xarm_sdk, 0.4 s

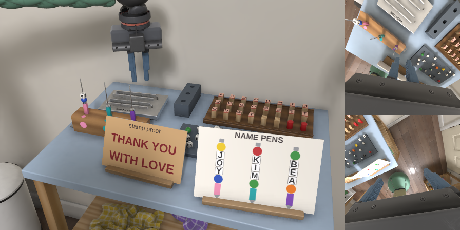R 717 -255 328, 0 0 -100, 0 -100 0, 110. L 756 292 183, 0 0 -100, 61 -79 0, 18. Camera 154 -184 553, 71 46 -54, 52 -85 -3
right.set_servo_cartesian([717.1, -255.1, 328.1, 179.9, 0.1, 0.0])
right.set_gripper_position(850)
left.set_servo_cartesian([755.6, 291.9, 182.5, -179.9, -0.2, 37.9])
left.set_gripper_position(140)

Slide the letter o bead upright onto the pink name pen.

right.set_servo_cartesian([717.7, -255.9, 327.4, 179.9, 0.1, 0.0])
left.set_servo_cartesian([775.0, 223.5, 112.0, -179.8, 0.1, 48.4])
